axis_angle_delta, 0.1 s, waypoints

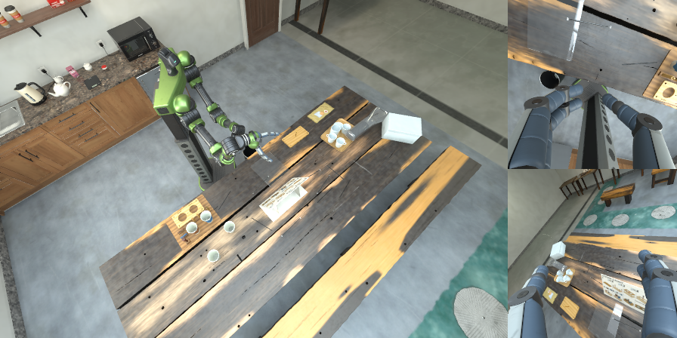R 578 -656 899, 84 -20 -51, -42 -83 -37, 126, tips 0 -75 146, 12 74 147, -12 74 147. L 346 -364 430, 0 0 -100, -71 -70 0, 28, tips 0 23 145, 12 -22 147, -12 -22 147. Base. Camera 454 -1264 1850, 1 46 -89, 99 -13 -6

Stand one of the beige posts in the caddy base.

right position: 0.0 0.1 0.0; thumb: 0.0 0.0 0.0; index: 0.0 0.0 0.0; middle: 0.0 0.0 0.0
left position: 0.0 0.0 0.0; rotation: 0.98 -0.11 -0.18 0.9; gripper: 2.8; thumb: 0.0 0.0 0.1; index: 0.0 0.0 0.0; middle: 0.0 0.0 0.0
base: 0.7 -0.3 -2.2
